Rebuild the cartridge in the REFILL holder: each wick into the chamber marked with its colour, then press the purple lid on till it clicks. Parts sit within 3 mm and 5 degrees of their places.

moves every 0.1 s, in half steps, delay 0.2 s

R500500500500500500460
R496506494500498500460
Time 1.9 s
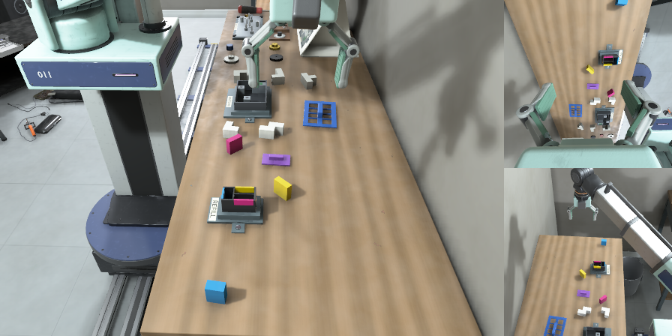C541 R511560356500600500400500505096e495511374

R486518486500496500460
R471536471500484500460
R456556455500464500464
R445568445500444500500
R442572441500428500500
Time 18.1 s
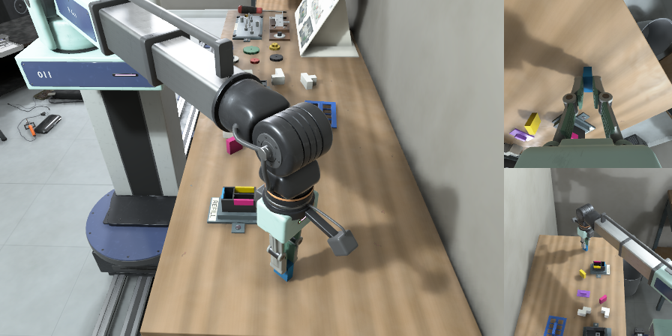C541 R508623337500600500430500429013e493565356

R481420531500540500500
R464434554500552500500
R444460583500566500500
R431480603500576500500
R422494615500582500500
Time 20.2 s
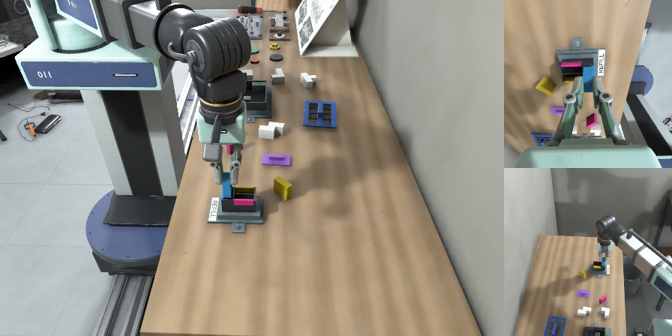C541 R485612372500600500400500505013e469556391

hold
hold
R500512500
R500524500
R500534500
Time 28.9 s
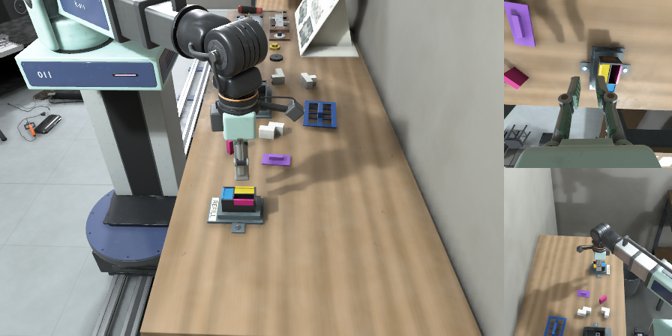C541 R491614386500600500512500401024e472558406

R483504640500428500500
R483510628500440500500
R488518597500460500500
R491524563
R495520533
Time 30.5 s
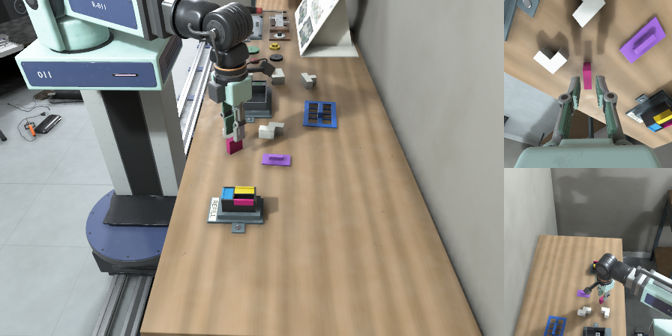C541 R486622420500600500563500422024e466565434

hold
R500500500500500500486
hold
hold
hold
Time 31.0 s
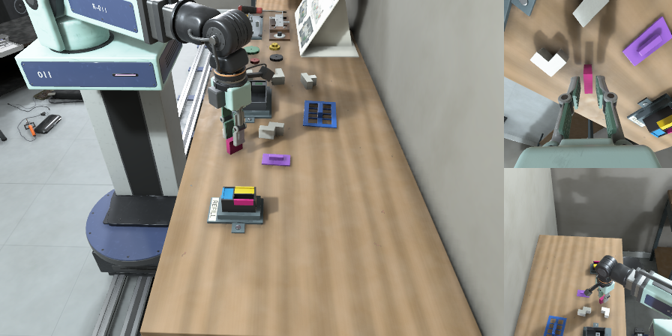C541 R486624420500600500563500422012e465566434

hold
hold
R500484500500500500497
R501466498500502500500
R500438496500506500500
R500420489500514500500
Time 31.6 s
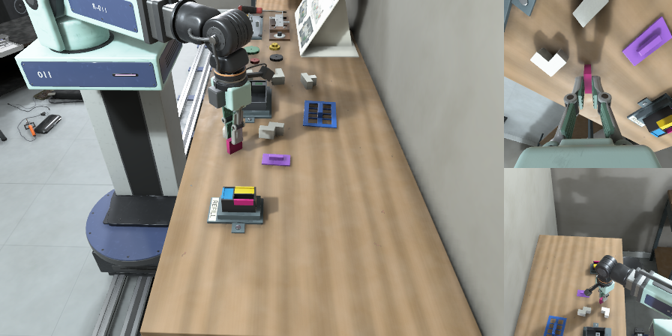C541 R486623420500600500563500422010e465565434

R503420471500524500500
R507432447500534500500
R510456413502546501500
R515476387502554501500
R516492368500560500500
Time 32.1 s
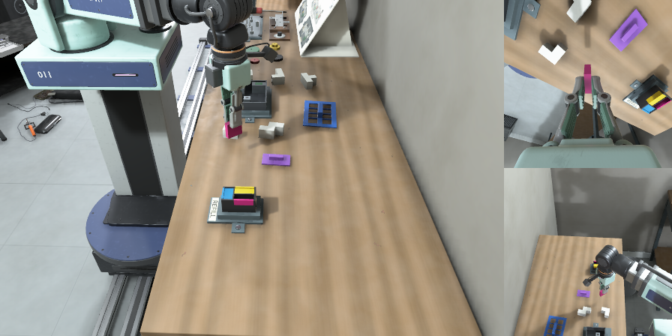C541 R487609415500600499552499415010e467554428

R517498362500560500500
R517500360500560500500
R517500362500558500500
R517504372500546500500
R512508388497534501500
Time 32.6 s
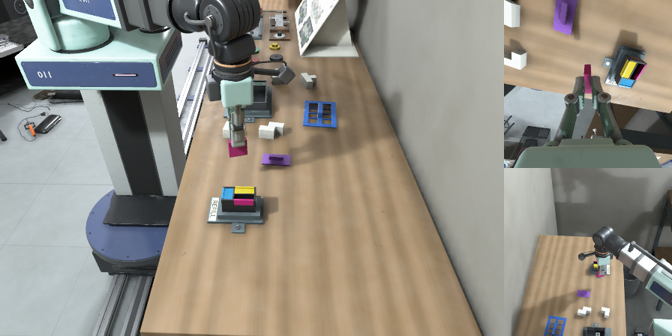C541 R490607389500600501515501401010e472552403

R509516417
R505520446
R503518473
hold
hold
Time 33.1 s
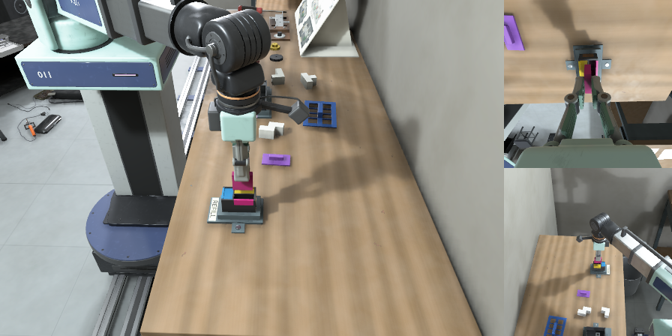C541 R492609371500600500496500400010e475554389

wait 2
R500502500
R502506501
R500512500
R500514500
R500512500
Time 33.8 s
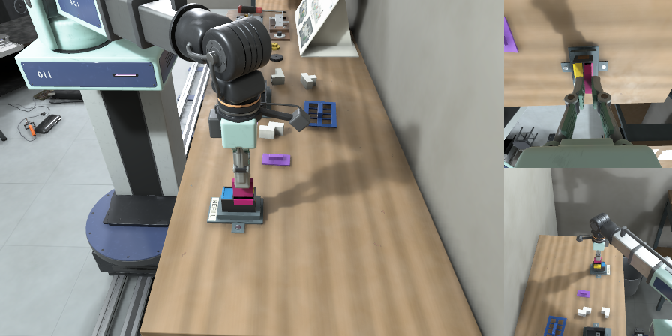C541 R492611370500600500496500400010e476556389

hold
hold
hold
R500512500
R500524500
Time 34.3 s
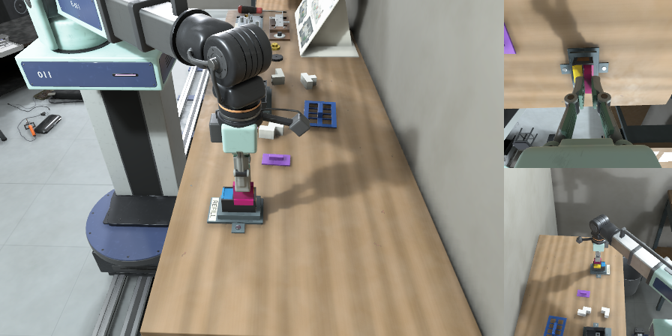C541 R492613370500600500496500400010e476557389

R500534500
R500536500500500500511
R500526500
hold
hold
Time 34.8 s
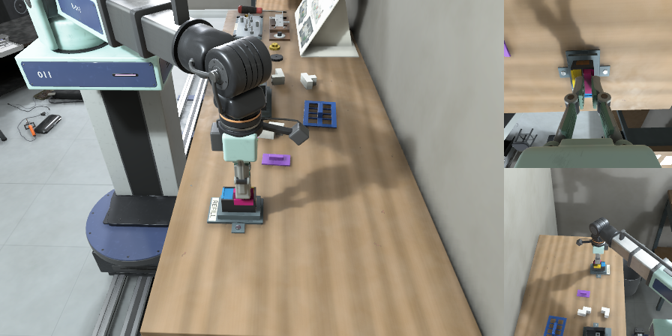C541 R492618370500600500496500400012e476562389

hold
hold
R501488503
R504478510
R513472531500502500500
R523474555
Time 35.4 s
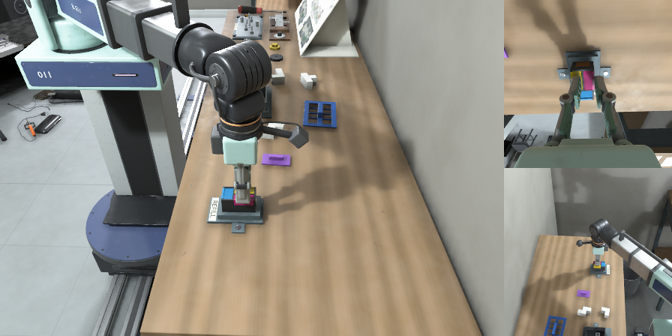C541 R493617371500600500496500400021e476561389

R534482584500504500500
R544490603500506500500
R551496617501506498500
R553500622501506498500
R551504621501506498500
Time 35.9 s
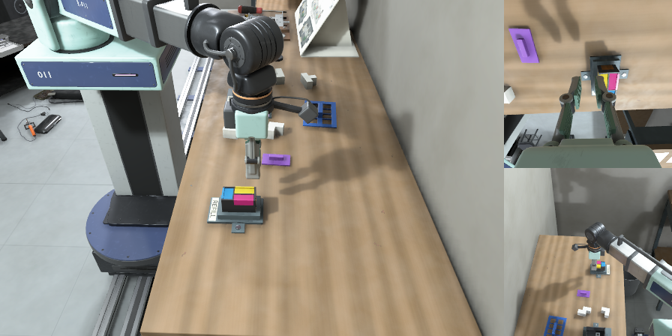C541 R499614386500600499493499400021e481558403

R549512616502506501500
R542526598502506501500
R532540574
R520546545
R510544524
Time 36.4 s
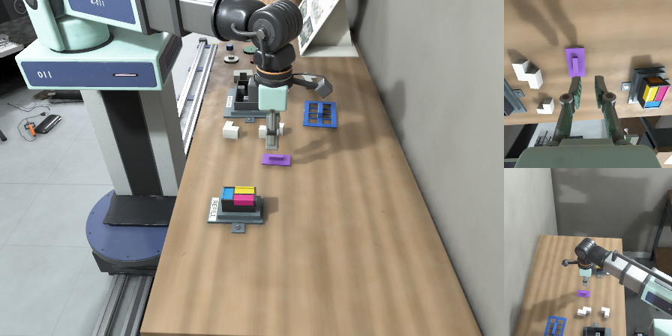C541 R508617407500600500489500401021e487561421

R503530508
hold
hold
hold
R500500500
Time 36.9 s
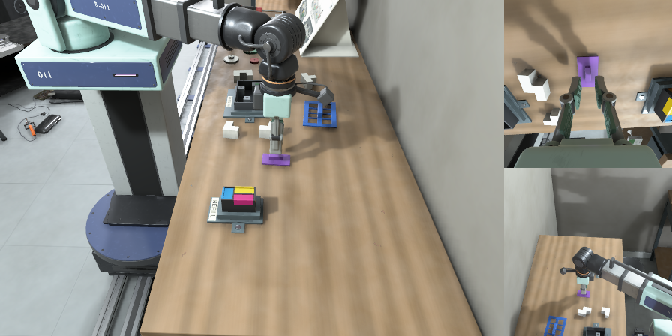C541 R509623410500600500489500401021e488565423

hold
R500508500
R500524500
R500536500
R500540500
R500532500
hold
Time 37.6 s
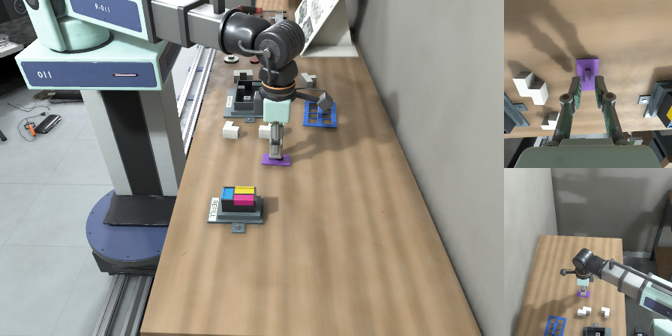C541 R509628410500600500489500401021e488569423

hold
hold
R500502500500500500486
hold
hold
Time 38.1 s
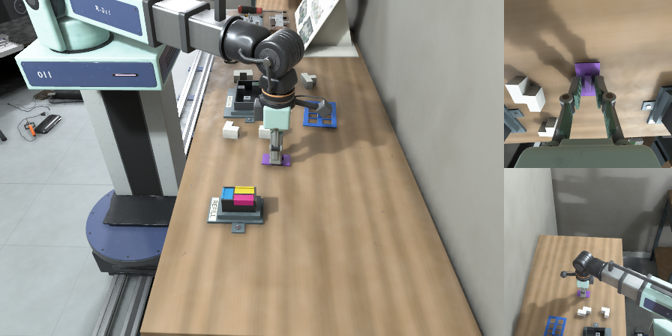C541 R509629410500600500489500401021e488571423

hold
hold
R500500500500500500497
hold
hold
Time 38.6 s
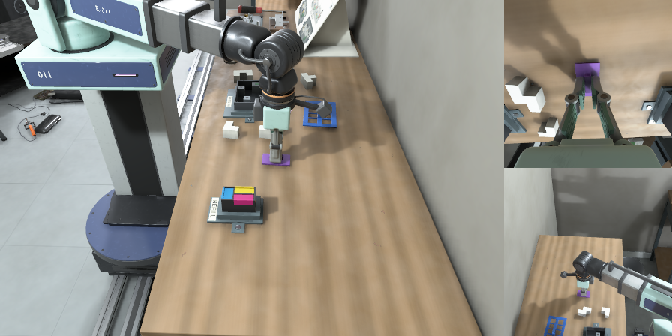C541 R509630410500600500489500401009e488571423

R500482500
R501462498
R498434495
R494416489500498500500
R483420467
R470434442500496500500
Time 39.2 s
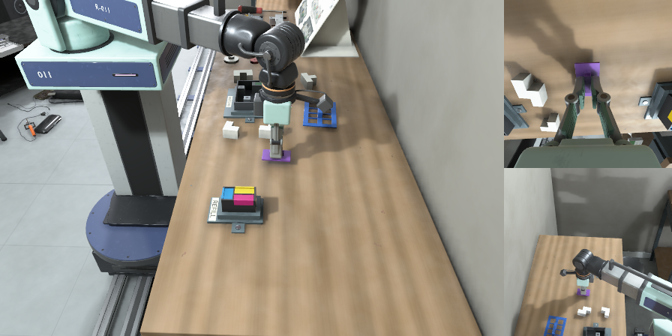C541 R509623409500600500489500401009e488564423

R455460412500494500500
R444480390500494500500
R436494378500492500500
R434500373
R437504381500494500500
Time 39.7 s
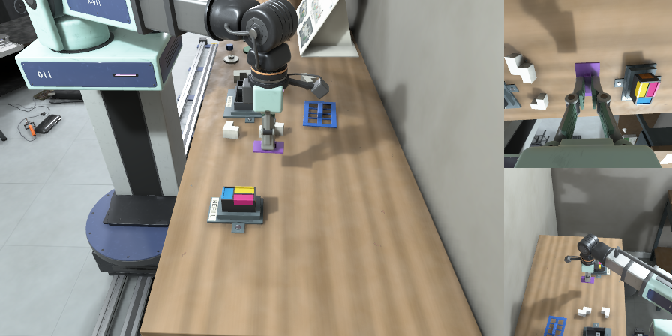C541 R502613395500600500492500400009e481557409

R444508394
R459516422
R472520447497498501500
R486518472
hold
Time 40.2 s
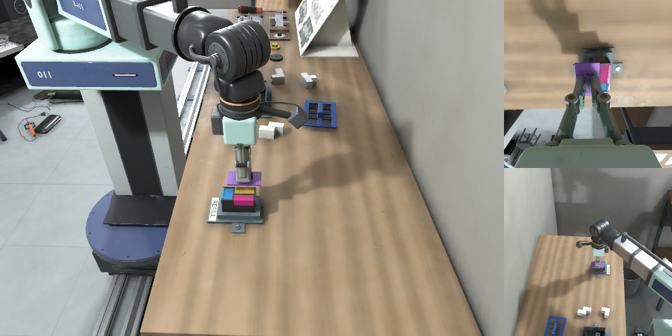C541 R491614374501600501495501400009e474559392

hold
hold
R500500500
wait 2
R500504500
R500506500
R500510500
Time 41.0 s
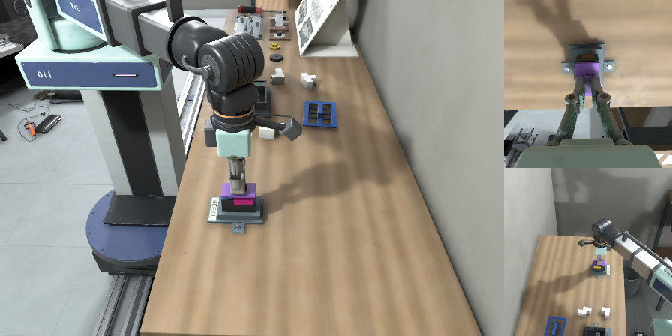C541 R490616372500600500496500400009e473560391

R500512500
R500516500
R500518500
R500524500
R500528500
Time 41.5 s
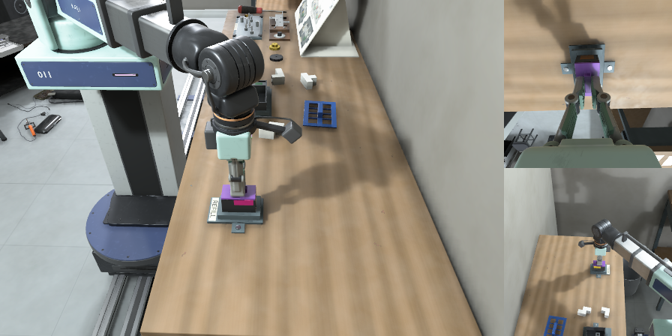C541 R490618372500600500496500400009e473561391

R500530500
R500532500
hold
R500524500502500501504
R500516500
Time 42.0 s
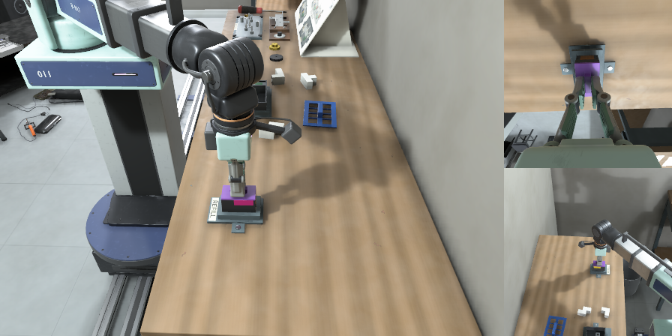C541 R490618372500600499496499400009e473562391

R500506500
R500494500
R500490500
R500490500
hold
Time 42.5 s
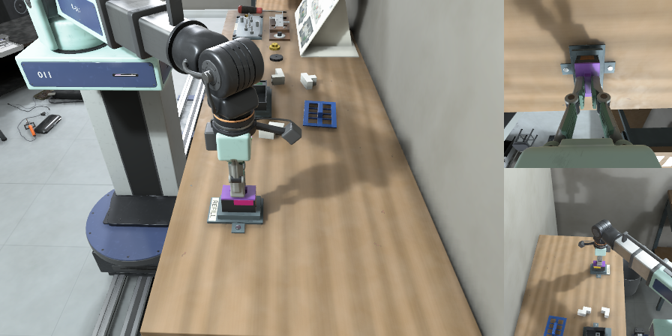C541 R490617372500600500496500400009e473561391

R500496500
hold
hold
R500504500
R500508500500500500523
R500510500
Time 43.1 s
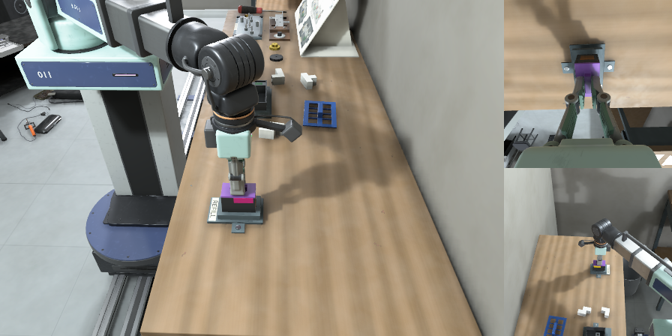C541 R490617372500600500496500400009e473560391

hold
hold
hold
hold
hold
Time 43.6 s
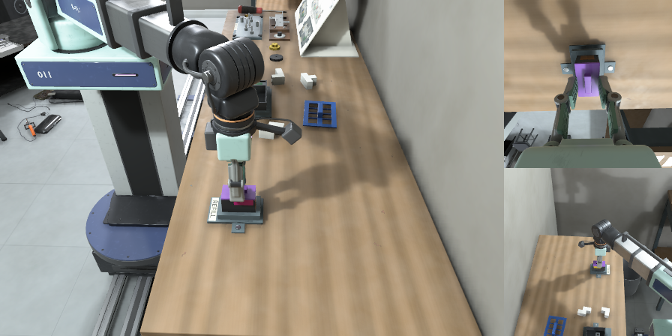C541 R490618372500600500496500400032e473561391

hold
R500484500
R500466500
R497436503
R495412507
R491400511
R488402514
R488420514
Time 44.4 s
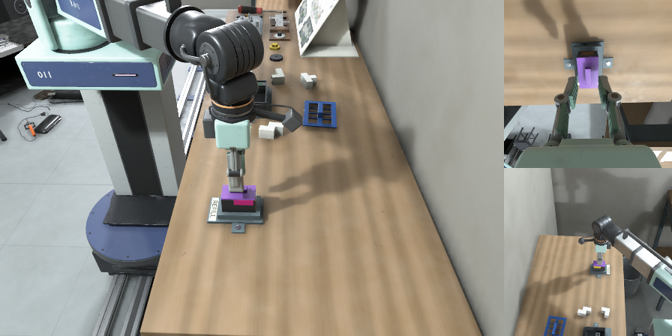C541 R489608373500600500496500400032e473551391

R489442511
R493466506
hold
hold
hold
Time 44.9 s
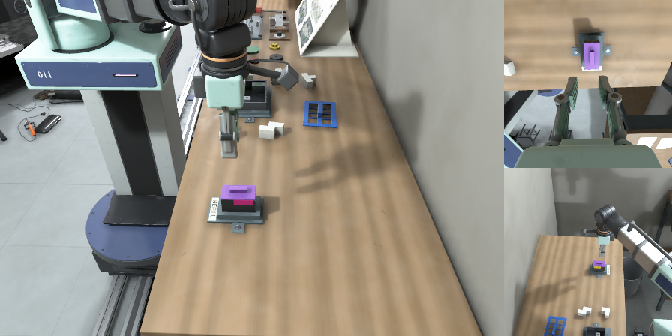C541 R487595375500600500496500400032e471542393

hold
hold
hold
hold
hold
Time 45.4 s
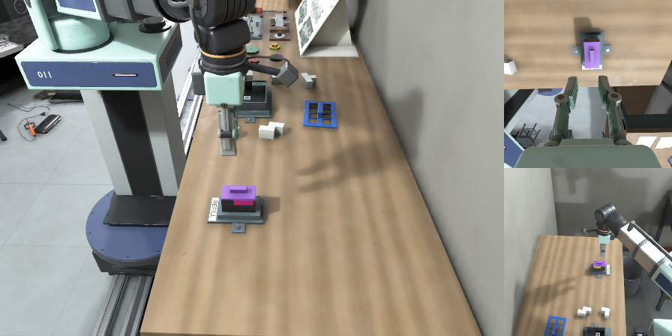C541 R487594375500600500496500400032e471542393

hold
hold
hold
hold
hold
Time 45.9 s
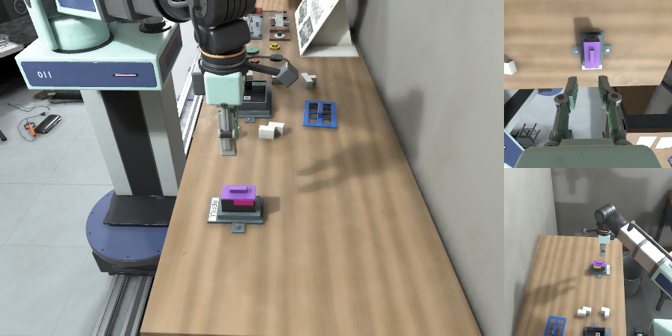C541 R487594375500600500496500400032e471542393

done
